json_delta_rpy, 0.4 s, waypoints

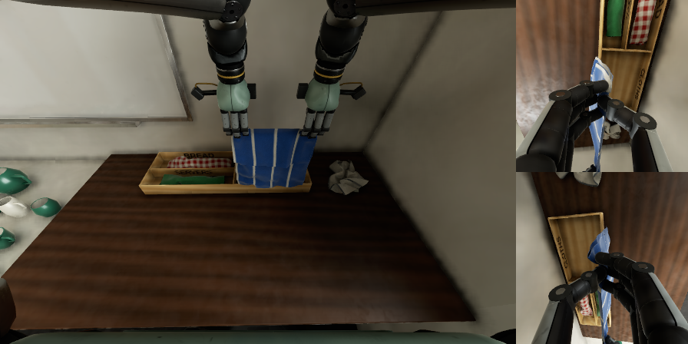R 566 -150 344, 14 0 -99, -99 -1 -14, 0, tips 0 -3 143, 23 0 143, 0 13 148, -23 4 145. L 569 58 342, 14 -1 -99, 99 0 14, 0, tips 0 4 142, 23 -1 143, 0 -13 148, -23 -3 145. Base. Head 0 46. Camera 135 0 616, 70 0 -72, 0 -100 0

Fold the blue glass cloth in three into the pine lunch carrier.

{"right": {"position": {"x": 30.8, "y": -11.2, "z": -9.6}, "rotation": {"roll": 0.0, "pitch": -1.3, "yaw": 0.5}, "thumb": {"thumb_x": 0.0, "thumb_y": 10.0, "thumb_z": -6.0}, "index": {"index_x": 0.0, "index_y": 0.4, "index_z": -0.4}, "middle": {"middle_x": 0.0, "middle_y": -12.5, "middle_z": -4.5}, "ring": {"ring_x": 0.0, "ring_y": -3.4, "ring_z": -1.3}}, "left": {"position": {"x": 28.5, "y": -9.7, "z": -8.6}, "rotation": {"roll": 0.1, "pitch": -1.3, "yaw": 0.4}, "thumb": {"thumb_x": 0.0, "thumb_y": -9.0, "thumb_z": -4.7}, "index": {"index_x": 0.0, "index_y": 0.0, "index_z": -0.1}, "middle": {"middle_x": 0.0, "middle_y": 12.4, "middle_z": -4.7}, "ring": {"ring_x": 0.0, "ring_y": 2.6, "ring_z": -2.2}}, "base": {"forward": 0.1, "left": 0.0, "turn_left": 0.0}}
